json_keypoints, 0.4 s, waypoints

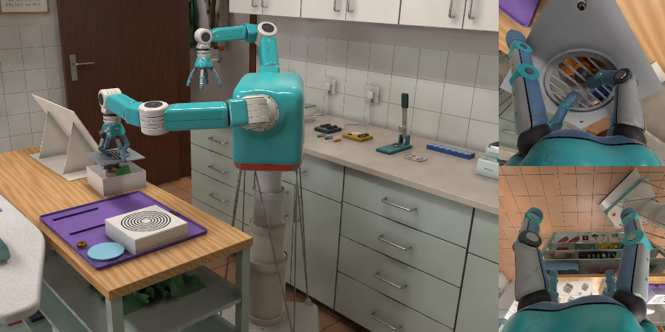R 326 -419 288, 0 0 -100, 0 100 0, 126, tips 0 -73 123, 72 0 123, 0 72 123, -72 0 123. L 562 145 116, 0 0 -100, 75 66 0, 21, tips 0 17 111, 89 0 115, 0 -17 111, -88 0 115. Base. Camera -89 1948 710, 8 -94 -32, -100 -9 1
{"right": {"points": [326.5, -419.4, 407.6, 326.3, -492.2, 287.5, 326.1, -346.1, 287.8], "thumb": [0.0, -72.6, 123.2], "index": [72.4, 0.0, 123.3], "middle": [0.0, 72.4, 123.3], "ring": [-72.4, 0.0, 123.3]}, "left": {"points": [562.5, 144.1, 235.8, 577.6, 158.1, 115.8, 546.6, 131.1, 115.8], "thumb": [0.0, 17.4, 111.1], "index": [88.6, 0.0, 115.0], "middle": [0.0, -17.1, 110.9], "ring": [-87.7, 0.0, 115.4]}, "base": [0.0, 0.0, 0.000]}

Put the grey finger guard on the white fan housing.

{"right": {"points": [326.2, -419.2, 408.3, 326.1, -492.1, 288.2, 326.1, -346.0, 288.4], "index": [72.3, 0.0, 123.3], "ring": [-72.3, 0.0, 123.3]}, "left": {"points": [563.2, 144.2, 219.8, 572.1, 153.3, 99.7, 552.0, 135.8, 99.8], "thumb": [0.0, 6.8, 103.5], "index": [84.6, 0.0, 118.0], "middle": [0.0, -1.1, 98.8], "ring": [-82.4, 0.0, 118.8]}, "base": [-0.4, 0.0, 0.000]}
